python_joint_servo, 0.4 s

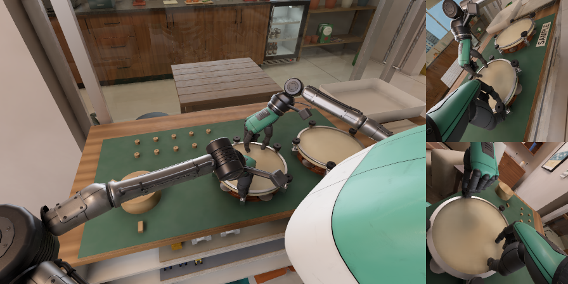R joints 104 27 -72 68 109 -80 -51, 636 -41 72, -1 0 -100, -3 100 0, 22, tips 15 21 125, 15 73 125, 7 44 74, -10 40 66, -22 39 59. L joints 134 55 -102 132 81 -59 46, 477 55 81, -1 0 -100, -79 61 0, 9, tips 20 -31 124, 21 -64 126, 7 -45 63, -11 -43 56, -22 -42 51. Torso joints 113. Base. Camera 112 214 569, 75 -16 -64, -22 -98 -1
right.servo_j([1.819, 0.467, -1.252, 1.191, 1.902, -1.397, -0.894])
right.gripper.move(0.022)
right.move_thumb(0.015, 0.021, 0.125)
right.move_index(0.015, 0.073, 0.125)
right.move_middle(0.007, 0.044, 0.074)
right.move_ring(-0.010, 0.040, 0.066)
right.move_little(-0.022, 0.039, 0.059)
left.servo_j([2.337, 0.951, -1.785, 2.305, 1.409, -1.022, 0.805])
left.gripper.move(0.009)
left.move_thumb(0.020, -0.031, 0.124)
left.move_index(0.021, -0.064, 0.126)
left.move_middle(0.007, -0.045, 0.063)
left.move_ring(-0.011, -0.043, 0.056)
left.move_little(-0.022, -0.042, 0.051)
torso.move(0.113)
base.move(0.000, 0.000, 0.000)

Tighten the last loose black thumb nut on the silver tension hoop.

right.servo_j([1.801, 0.459, -1.267, 1.178, 1.890, -1.388, -0.904])
right.gripper.move(0.007)
right.move_thumb(0.016, 0.025, 0.124)
right.move_index(0.016, 0.072, 0.126)
right.move_middle(0.006, 0.044, 0.074)
right.move_little(-0.021, 0.039, 0.059)
left.servo_j([2.327, 0.956, -1.780, 2.290, 1.434, -1.004, 0.735])
left.gripper.move(0.000)
left.move_thumb(0.015, -0.054, 0.115)
left.move_index(0.020, -0.040, 0.116)
left.move_ring(-0.011, -0.043, 0.055)
left.move_little(-0.022, -0.041, 0.051)
torso.move(0.112)
